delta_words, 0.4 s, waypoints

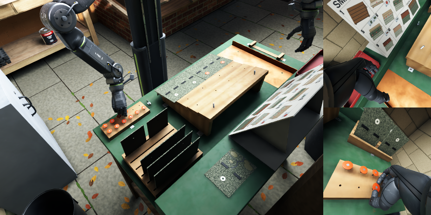R -229 772 635, 0 100 0, 19 0 -98, 9, tips 14 23 90, 15 54 91, 5 36 61, -8 34 55, -18 33 50. L 542 588 834, -22 94 26, -32 -32 89, 60, tips 12 -3 105, 18 -75 105, 3 -76 105, -10 -76 102, -23 -76 91. Base. Camera 1625, -6 76 65, 100 8 0

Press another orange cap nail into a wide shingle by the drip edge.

R right 4 up 32 away 1 close 9t500504500i501495499m500500496r499500496l500500497 L right 0 close 1t500499500i500500500m500500500r500500500l500499500 B500500500
